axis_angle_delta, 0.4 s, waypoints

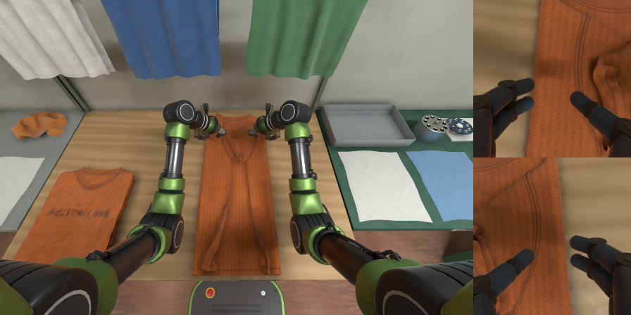R 669 -108 875, 41 -1 -91, 0 -100 1, 39, tips 0 -29 146, 12 28 146, -12 28 147. L 670 107 874, 41 1 -91, 1 -100 -1, 39, tips 0 29 145, 12 -28 146, -12 -27 147. Base. Head 0 55. Camera 106 0 1525, 57 0 -82, 0 -100 0

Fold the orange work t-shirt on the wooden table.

right position: 13.1 1.3 -3.4; rotation: -0.26 0.97 0.01 9.1; gripper: 3.9; thumb: 0.0 0.0 0.0; index: 0.0 0.0 0.0; middle: 0.0 0.0 0.0
left position: 13.3 -0.9 -3.4; rotation: 0.25 0.97 0.00 9.0; thumb: 0.0 0.0 0.0; index: 0.0 0.0 0.0; middle: 0.0 0.0 0.0
base: 0.0 0.0 0.0
